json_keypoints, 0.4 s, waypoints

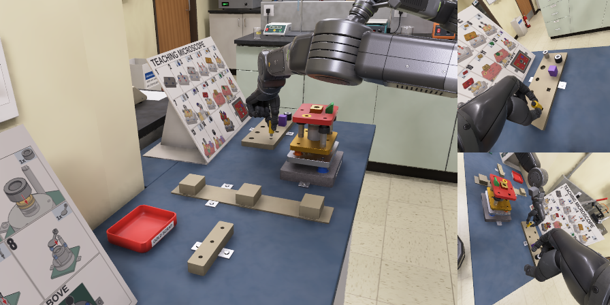R 416 -302 202, 0 0 -100, 71 71 0, 20, tips 15 22 124, 16 71 125, 6 43 74, -10 40 66, -22 39 59. L 575 -131 59, -12 -12 -98, -70 71 0, 4, tips 15 -32 124, 17 -58 126, 6 -44 70, -10 -40 62, -21 -40 56. Base. Camera 265 906 439, 36 -84 -40, -92 -38 -2
{"right": {"points": [415.6, -301.9, 322.3, 401.7, -315.9, 202.3, 429.8, -287.9, 202.3], "thumb": [15.2, 22.5, 124.5], "index": [15.6, 70.9, 125.4], "middle": [6.1, 43.2, 74.1], "ring": [-10.1, 40.2, 65.8], "little": [-21.7, 38.5, 59.1]}, "left": {"points": [589.7, -116.6, 177.4, 566.6, -122.9, 59.2, 583.4, -139.8, 59.3], "thumb": [15.1, -32.0, 124.1], "index": [16.5, -57.5, 125.6], "middle": [6.1, -44.2, 70.2], "ring": [-10.1, -39.9, 62.2], "little": [-20.8, -39.5, 55.9]}, "base": [0.0, 0.0, 0.000]}

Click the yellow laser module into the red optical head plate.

{"right": {"points": [415.4, -301.8, 322.4, 401.6, -315.9, 202.4, 429.6, -288.0, 202.4], "thumb": [15.3, 22.4, 124.5], "index": [15.6, 70.7, 125.4], "middle": [6.2, 43.4, 73.6], "ring": [-10.1, 40.1, 65.4], "little": [-20.8, 38.7, 58.6]}, "left": {"points": [568.9, -89.5, 255.9, 547.0, -97.0, 137.7, 561.1, -111.2, 137.7], "thumb": [16.1, -43.5, 121.2], "index": [18.1, -45.6, 121.6], "middle": [6.1, -44.3, 65.4], "ring": [-10.0, -40.8, 57.9], "little": [-21.2, -40.6, 52.9]}, "base": [0.0, -0.1, 0.000]}
